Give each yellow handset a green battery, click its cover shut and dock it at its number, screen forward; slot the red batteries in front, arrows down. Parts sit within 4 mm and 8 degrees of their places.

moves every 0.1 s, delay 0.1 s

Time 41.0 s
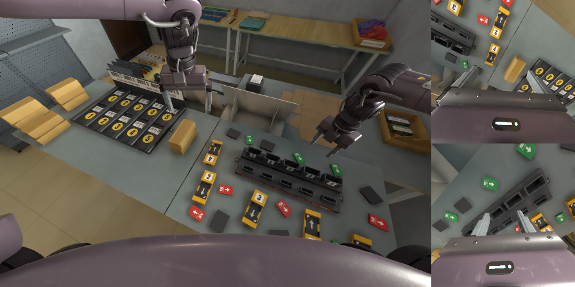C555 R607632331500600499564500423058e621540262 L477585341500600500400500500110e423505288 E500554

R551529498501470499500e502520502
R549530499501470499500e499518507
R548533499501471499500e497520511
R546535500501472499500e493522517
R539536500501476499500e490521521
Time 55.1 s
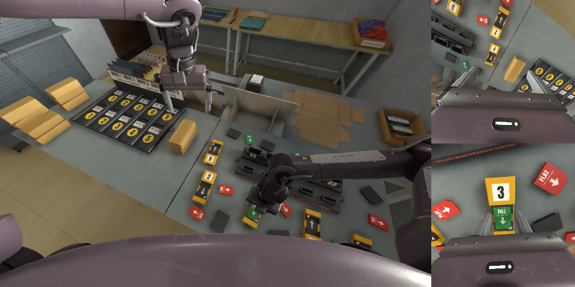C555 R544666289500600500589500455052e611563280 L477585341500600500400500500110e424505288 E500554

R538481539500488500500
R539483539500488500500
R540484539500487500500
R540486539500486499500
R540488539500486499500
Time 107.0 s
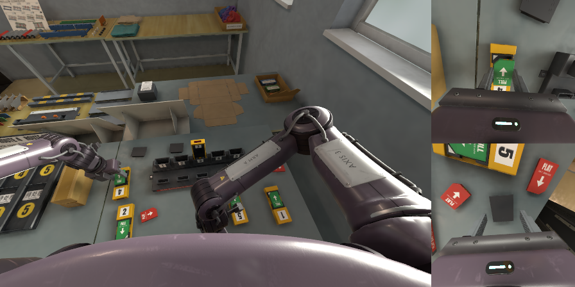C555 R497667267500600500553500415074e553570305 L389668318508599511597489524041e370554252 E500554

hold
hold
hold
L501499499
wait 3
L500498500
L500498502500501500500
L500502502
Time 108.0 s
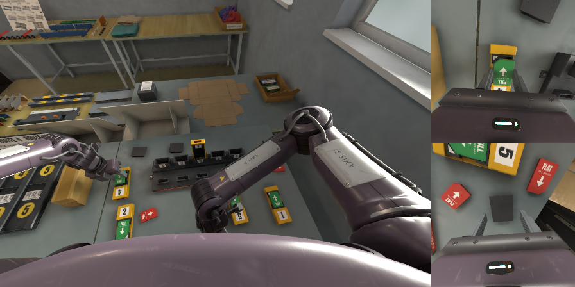C555 R497667267500600500553500415074e553570305 L389668319508599511597489524041e370554253 E500554

L501507500
L501506498
L500503498
L499500496
L499499494500500501500
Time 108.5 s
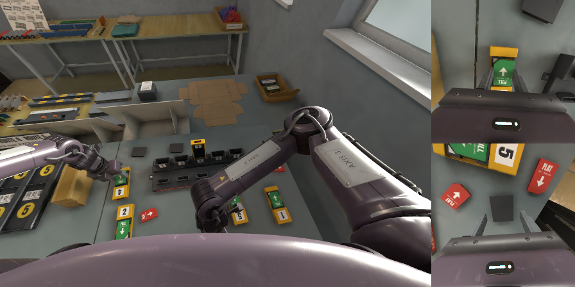C555 R497667267500600500553500415074e553570305 L388671319508599511597489523041e371555254 E500554

L499500496497500504500
L500502498493500506500
L501503500492499506500
L501503500494499504500
L501504499497500502500
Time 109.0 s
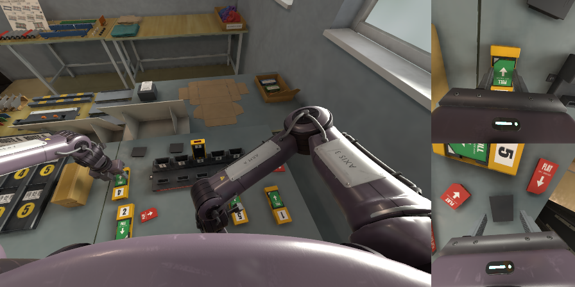C555 R496667267500600500553500415074e553570305 L388672318500600501597500525041e373555261 E500554

L501504499
L501502498
hold
hold
hold
R502510501
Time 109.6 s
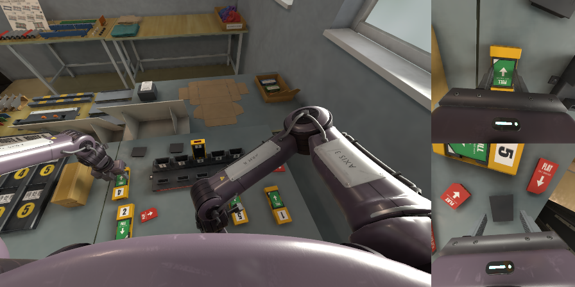C555 R497667267500600500553500415074e553570305 L388674318500600500597500525041e374556263 E500554

R502520501500501500500
R501520501
R501516500500501501460 L501500499500500500511
R501509499501500501460
R502502499501500500460
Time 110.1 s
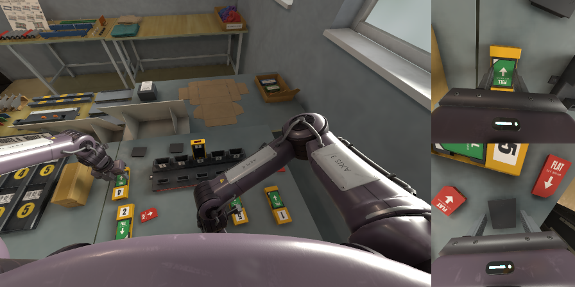C555 R497676267500600500552500414074e554575304 L388674318500600500597500524041e374556263 E500554

R500499499500500500500
R500499499500500500460
R501500499500500500490
R501499499500500500490 L501497499
R501494499500500500490 L501492499
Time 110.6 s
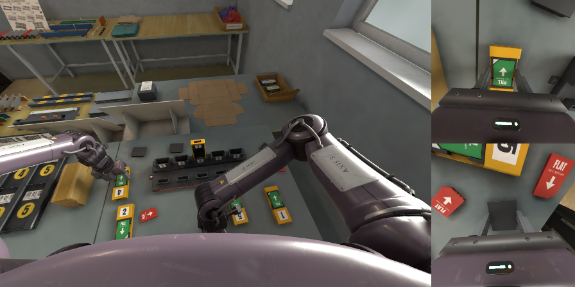C555 R497676267500600500552500414057e553575304 L388674318500600500597500524052e374556263 E500554

R503487500500498500500 L501485502500498500522
R509477509501487499500 L504477513500486500500
R516471519501474498500e511465508 L507472526500473500500
R523476526501465497500e514462506 L509477537500463501500
R526486530501460496500 L510487543500458501500
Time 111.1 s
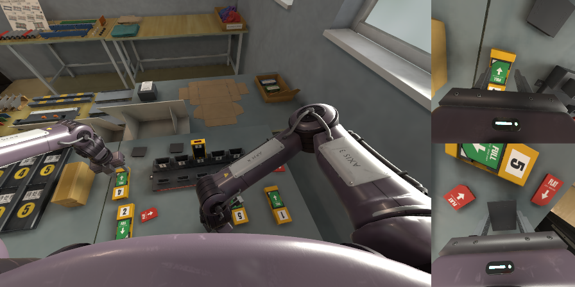C555 R501666273501600502573500432057e559563307 L390664327500600500586500551057e376554268 E500554

R526493532501458496500 L511495544500455500500
R526496532501458495500 L511499543500455500500
R524500528501461495500 L509503539500459500500
R521504524500465496500e508483499 L508506534501463501500
R515508517500474497500 L507508526501472501500
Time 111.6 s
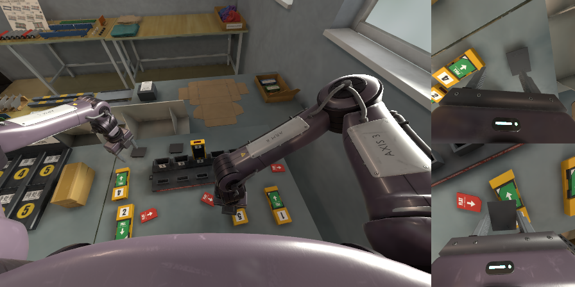C555 R515664290507600506600493501057e566550306 L394663350500600499522501598074e390561285 E500554

R510511511500484498500 L505508517501481500500
R505509505500493499500 L503506508500490500500
R502505500 L501504502
hold
L501499498501500500500
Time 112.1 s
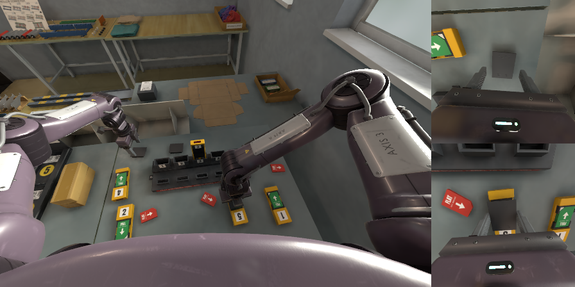C555 R518668294509599507597490522057e566551306 L396667357500600499497501600074e397565290 E500554

L501498499
R501500499500499500500
hold
hold
hold
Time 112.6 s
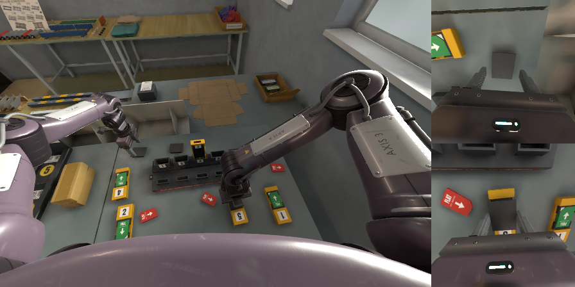C555 R518668294509599507597490523057e566551306 L396667357500600500497500600074e397564290 E500554

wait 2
R500503499500501500500
R500507498e502512499
R501507499e505513499
R502504500e507512498
R503501499e508507499
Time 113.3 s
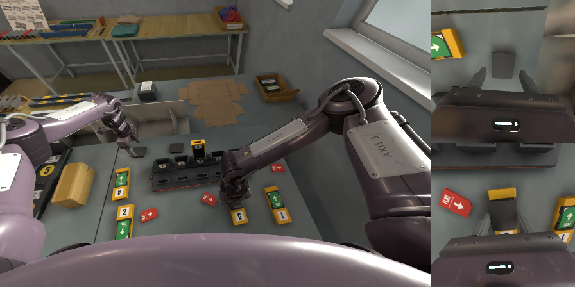C555 R518671294509599507597490522057e567555306 L396668357500600500497500600074e397564290 E500554

R504500499500500501500e509502499
R503502500499500506500e524504495
R502503500498500510500e535508490
R502504500499500508500
R502502499501500503500
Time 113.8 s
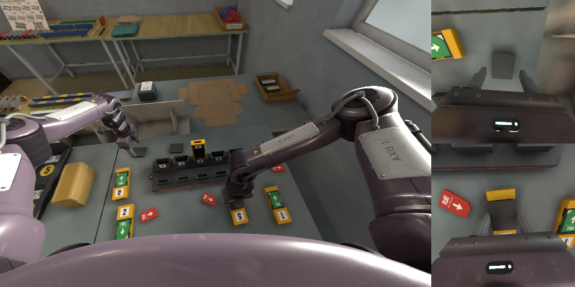C555 R519672294499600505598499522057e579558303 L396668357500600500497500600074e397565290 E500554

R502501497502500500500
R501501495500500499500
R501501497496500499500
R501502498494500499500
R501502499495500499500
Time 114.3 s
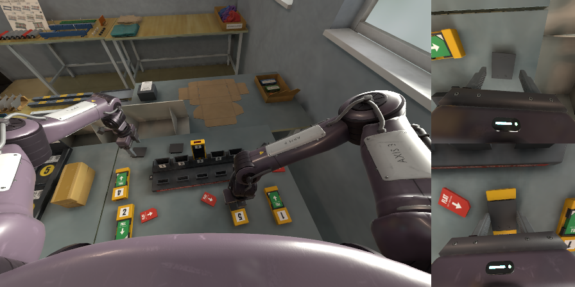C555 R519673294499600503598500522057e579559303 L396668357500600500497500600074e397565290 E500554

hold
R501503499
R501505499
R501507499
R501508499
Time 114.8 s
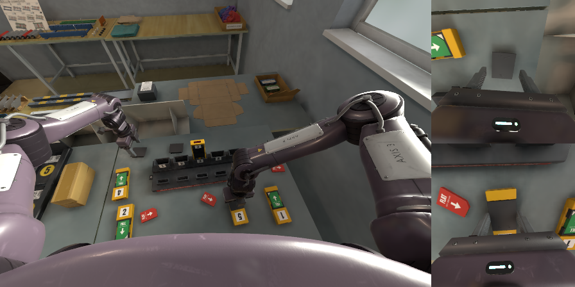C555 R519673294500600500598500522057e578559303 L396668357500600500497500600074e397565290 E500554

hold
hold
R501503499
R501498499
R501496499
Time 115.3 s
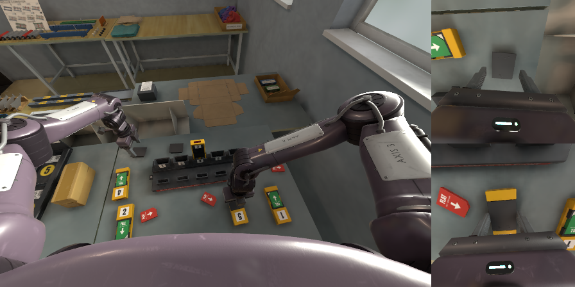C555 R519673294500600499598501522057e578559303 L396668357500600500497500600074e397565290 E500554

R501494499
R501495498
hold
hold
hold
